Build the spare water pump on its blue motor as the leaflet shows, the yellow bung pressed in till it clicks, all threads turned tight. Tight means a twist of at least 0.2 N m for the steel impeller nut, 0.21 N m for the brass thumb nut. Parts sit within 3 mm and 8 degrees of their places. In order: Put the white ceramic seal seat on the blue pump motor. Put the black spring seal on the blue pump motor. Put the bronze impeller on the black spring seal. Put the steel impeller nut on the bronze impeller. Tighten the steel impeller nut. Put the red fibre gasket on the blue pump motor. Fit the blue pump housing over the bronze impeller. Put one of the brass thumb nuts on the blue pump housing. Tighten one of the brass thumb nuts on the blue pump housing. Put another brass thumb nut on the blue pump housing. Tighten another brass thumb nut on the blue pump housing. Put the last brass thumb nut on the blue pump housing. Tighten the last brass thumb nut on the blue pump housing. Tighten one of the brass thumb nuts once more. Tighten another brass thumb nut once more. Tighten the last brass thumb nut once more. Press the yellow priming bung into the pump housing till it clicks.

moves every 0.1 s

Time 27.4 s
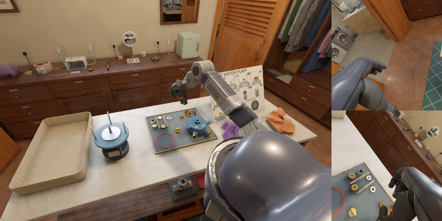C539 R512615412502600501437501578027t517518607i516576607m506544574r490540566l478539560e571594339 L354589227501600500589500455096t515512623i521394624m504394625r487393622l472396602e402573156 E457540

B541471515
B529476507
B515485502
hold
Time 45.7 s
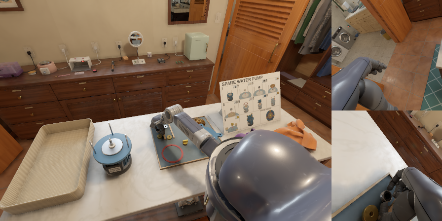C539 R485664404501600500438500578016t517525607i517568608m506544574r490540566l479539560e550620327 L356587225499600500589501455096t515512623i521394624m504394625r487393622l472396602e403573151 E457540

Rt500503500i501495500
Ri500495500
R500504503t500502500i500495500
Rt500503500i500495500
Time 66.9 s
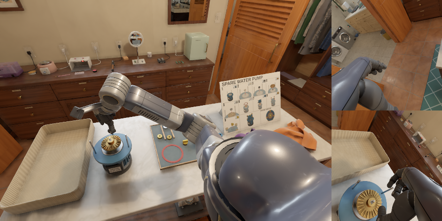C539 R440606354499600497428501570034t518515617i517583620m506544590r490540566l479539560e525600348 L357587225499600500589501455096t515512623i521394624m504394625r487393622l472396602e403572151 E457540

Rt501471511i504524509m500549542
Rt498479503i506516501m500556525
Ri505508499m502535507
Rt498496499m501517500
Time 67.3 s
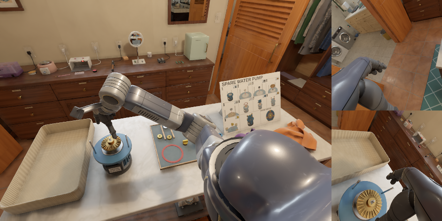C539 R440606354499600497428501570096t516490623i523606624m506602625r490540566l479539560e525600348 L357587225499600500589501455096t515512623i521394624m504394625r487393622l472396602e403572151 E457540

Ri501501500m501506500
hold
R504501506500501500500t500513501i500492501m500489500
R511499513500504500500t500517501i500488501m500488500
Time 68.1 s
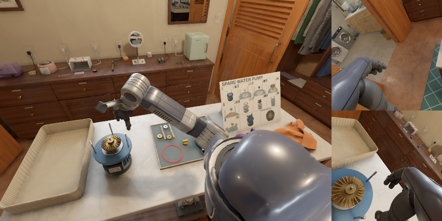C539 R455612368499600498437501578056t515514625i524584626m506584625r490540566l479539560e536605344 L357587225499600500589501455096t515512623i521394624m504394625r487393622l472396602e403572151 E457540

R538529538501509500500t500509500i500489500m500488500e528511487
R538529538501509499500t500502500i500490500m500495500
R537529537500509499500t500502500i500495500m500495500
R537529537500509500500m500498500
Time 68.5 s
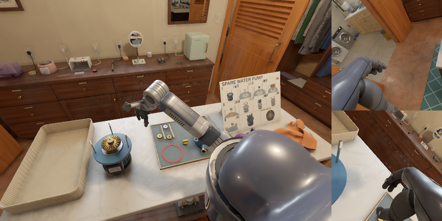C539 R471624384499600498449501586041t515519625i524574626m506575625r490540566l479539560e547611337 L356587225499600500589501455096t515512623i521394624m504394625r487393622l472396602e403572151 E457540

R538528538501509500500t501508499i500497499m500495499r500500498l500501498e518508485
R539528538501509500500t500502500m500499500r499500500l500501500
R537529537500508499500t500499500i500499500r500500501
R535529535500508499500i500501500r500500501l500500501
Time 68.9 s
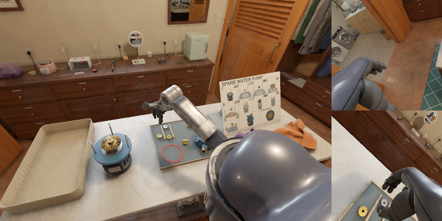C539 R488636399500600499460501592036t515522624i524572625m506573625r490540566l479540560e553615331 L356587225499600500589501455096t515512623i521394624m504394625r487393622l472396602e403572151 E457540

R529529530501507500500
R521528522501506500500i500501500e507506490
R513525515
R507522509
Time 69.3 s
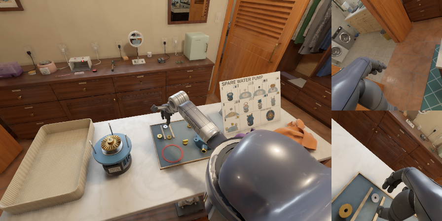C539 R496647407499600500467500594038t515521624i524573625m506573625r490540566l479540560e555616328 L356587225499600500589501455096t515512623i521394624m504394625r487393622l472396602e403572151 E457540

R502517504500501500500
R500509503
hold
hold
R500502502
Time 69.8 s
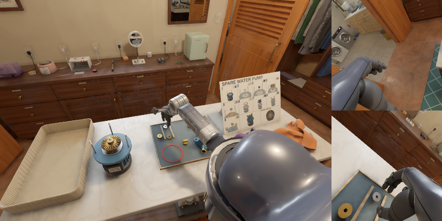C539 R497649408499600500468500595038t515521624i524573625m506573625r490540566l479540560e554618327 L356587225499600500589501455096t515512623i521394624m504394625r487393622l472396602e403572151 E457540

R498508504
R495518508500499499500
R494524509
R496523507
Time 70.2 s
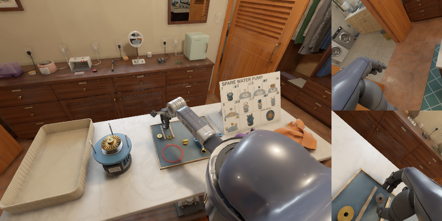C539 R495656410500600500467500595038t515521624i524573625m506573625r490540566l479540560e552618328 L356587225499600500589501455096t515512623i521394624m504394625r487393622l472396602e403572151 E457540

R498519504
R500514503
R501509502
R500505502
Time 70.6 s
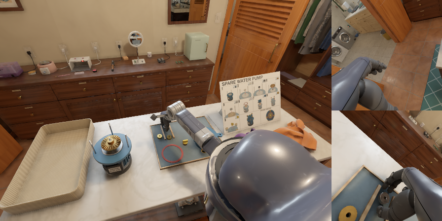C539 R495660410500600500467500594038t515521624i524573625m506573625r490540566l479540560e551620327 L356587225499600500589501455096t515512623i521394624m504394625r487393622l472396602e403572151 E457540

hold
Rt500504500i500497500m500496500
Rt500505500i500496500m500495500
R500504503i500496500m500495500
Rt500505500i500496500m500495500
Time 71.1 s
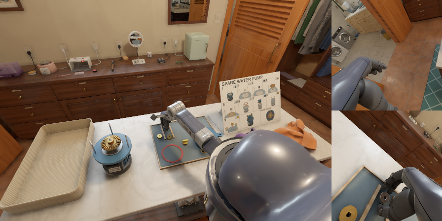C539 R495660410500600500467500595031t515524624i524570625m506568625r490540566l479540560e551620327 L356587225499600500589501455096t515512623i521394624m504394625r487393622l472396602e403572152 E457540

Rt500505500i500496500m500495500
Rt500505500i500496500m500495500
Rt500506500i500496500m500495500
Rt500506500i500496500m500495500
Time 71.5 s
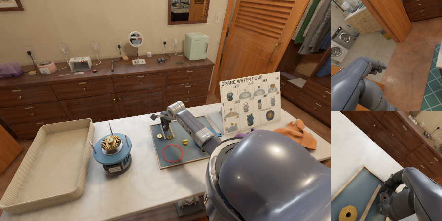C539 R495660410500600500467500595023t515526625i524565625m506563626r490540566l479540560e551620327 L356587225499600500589501455096t515512623i521394624m504394625r487393622l472396602e403572152 E457540

Rt500502499i500496500m500500499
Ri500496500m500500499
Ri500495500
Rt500507499i499500500m500497500
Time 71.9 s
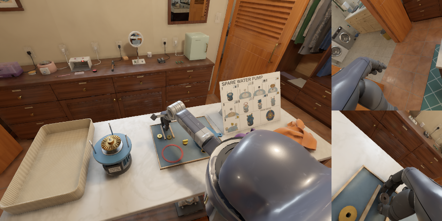C539 R495660410500600500467500595021t515526625i524561626m506563625r490540566l479540560e551620327 L356587225499600500589501455096t515512623i521394624m504394625r487393622l472396602e403572152 E457540

Rt501512498i499499499m500495499r500500498l500500498
Rt501516496i499497498m500494497r500500497
Ri499495498m500494497r500500497l501500497
R499500503t501513497m500493497r500500497
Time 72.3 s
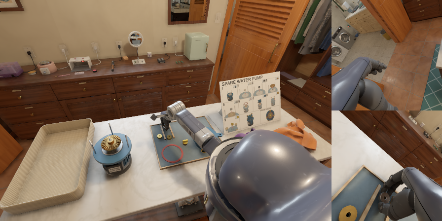C539 R495660410500600500467500595018t515529624i523561625m506562625r490540563l479540557e551620327 L356587225499600500589501455096t515512623i521394624m504394625r487393622l472396602e403572152 E457540

R499494503r500500497l501501498
R500485503r500500497l500500498e508496499
R500479502e509494501
R500479502r500500497l500500498
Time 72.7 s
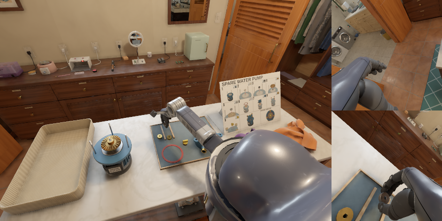C539 R495654410500600500467500595018t515529625i523561625m507562625r490540560l479540555e552618328 L356587225499600500589501455096t515512623i521394624m504394625r487393622l472396602e403573151 E457540

R500482502
R500490503r500501498l500501498
R499499503
hold
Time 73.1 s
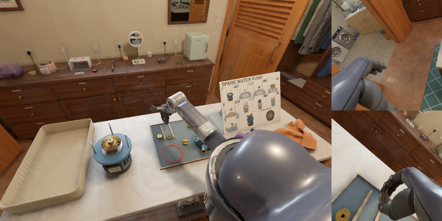C539 R495648410500600500467500595018t515529625i523561625m507562625r490541558l478541552e553616330 L356587225499600500589501455096t515512623i521394624m504394625r487393622l472396602e403573151 E457540

Rr499501499l500501498
R499501502500499500500
R496493498500492500500
R490484493500483500500r500501499
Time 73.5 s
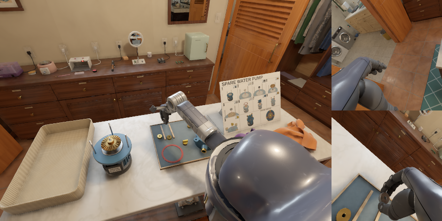C539 R494647409500600500463500593018t515529625i523561625m507562625r490542557l478542551e553616330 L356587225499600500589501455096t515512623i521394624m504394625r487393622l472396602e403572151 E457540

R481478484500474500500
R472476475499467500500e509489505
R469477472499464500500e507487508
R470480473499462500500e502487510
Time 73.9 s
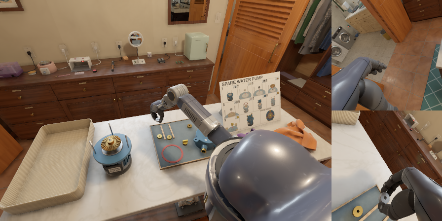C539 R484636399500600501425500567018t515529625i523561625m507562625r490542556l478542551e555611333 L356587225499600500589501455096t515512623i521394624m504394625r487393622l472396602e403573151 E457540

R471482473499462500500e497486513
R470482474499462500500e493484516
R470482474499462500500
R471481474499462500500
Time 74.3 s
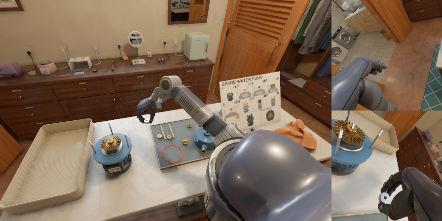C539 R471627386501600501401500515018t515529625i523561625m507562625r490542556l478542551e551604340 L356587225499600500589501455096t515512623i521394624m504394625r487393622l472396602e403573151 E457540

R471481474499462500500
R470481474499462501500
R470481474499462500500e470476518
R471481474499462500500e465474517
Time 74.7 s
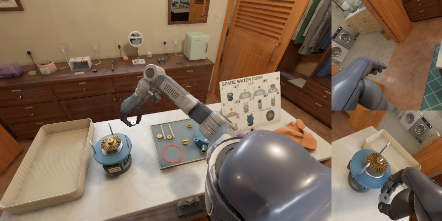C539 R458617373500600501409500458018t515529625i523561625m507562625r490542556l478542551e538596349 L356587225499600500589501455096t515512623i521394624m504394625r487393622l472396602e403573151 E457540

R471481474499462500500e460474514
R470481474499463500500e456474510
R471485475500463500500e453474506
R473490477500464500500e455475501
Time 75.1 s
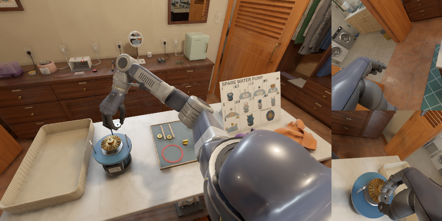C539 R446609360500600500447500415018t515529625i523561625m507562625r490542556l478542551e519584353 L357587225499600500589501455096t515512623i521394624m504394625r487393622l472396602e403573151 E457540

R478500483500472500500e466478499
R485510489500481500500e478488498
R492517495499490500500
R496520500
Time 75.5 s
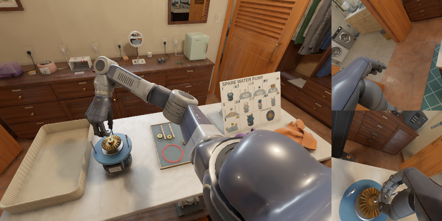C539 R439611354500600500476500403018t515529625i523561625m507562625r490542556l478542551e508579352 L357587225499600500589501455096t515512623i521394624m504394625r487393622l472396602e403572151 E457540

R498514502
hold
hold
hold
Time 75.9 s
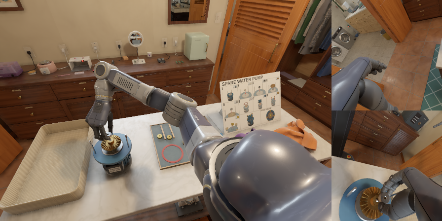C539 R439614353500600500476500403018t515529625i523561625m507562625r490542556l478542551e508581352 L357587225499600500589501455096t515512623i521394624m504394625r487393622l472396602e403572151 E457540

hold
R498502504
Rt500512497i500495499m499492497r500501500
hold
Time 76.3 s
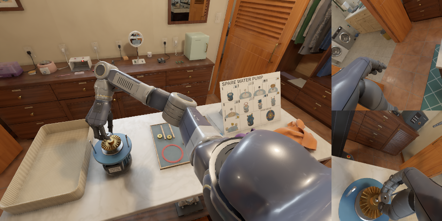C539 R439614353500600500476500403018t515529625i524561625m506562625r490543556l478542551e508581352 L357587225499600500589501455096t515512623i521394624m504394625r487393622l472396602e403572151 E457540

hold
R500503502501500500500
R501506502
R500507502
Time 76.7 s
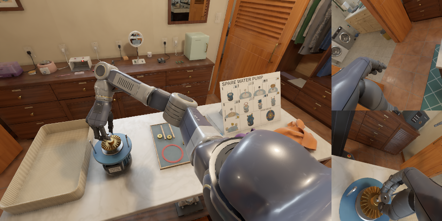C539 R439615353500600501476501403018t515529625i524561625m506562625r490543556l478542551e508582352 L357587225499600500589501455096t515512623i521394624m504394625r487393622l472396602e403572151 E457540

R499507502
R499507503
R499507503
R499506503
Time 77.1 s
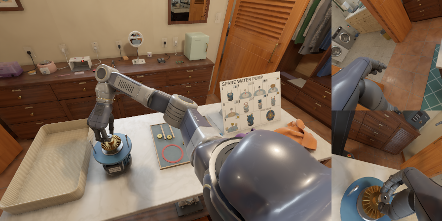C539 R439617353500600501476501403018t515529625i524561625m506562625r490543556l478542551e509583351 L357587225499600500589501455096t515512623i521394624m504394625r487393622l472396602e403572151 E457540

R499506503
R499506503
R499506503
hold
